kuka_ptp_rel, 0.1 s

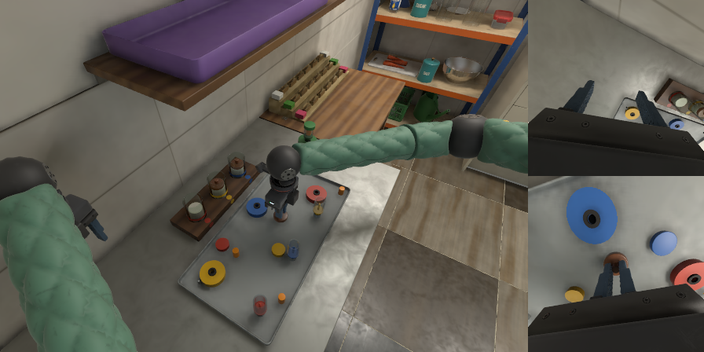R joints 57 38 -67 90 64 -91 46, 832 -217 31, 0 -1 -100, 1 -100 1, 13. L joints 68 12 -37 49 40 -105 29, 1060 198 205, 1 0 -100, 18 -98 0, 75. Torso joints 761. Base. Camera 599 232 725, 37 -57 -73, -84 -54 -1

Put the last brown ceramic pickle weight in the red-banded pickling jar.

R: PTP_REL {A1 0.02, A2 0.03, A3 0.02, A4 -0.03, A5 0.02, A6 0.00, A7 -0.06}
R: GRIP(9.4)
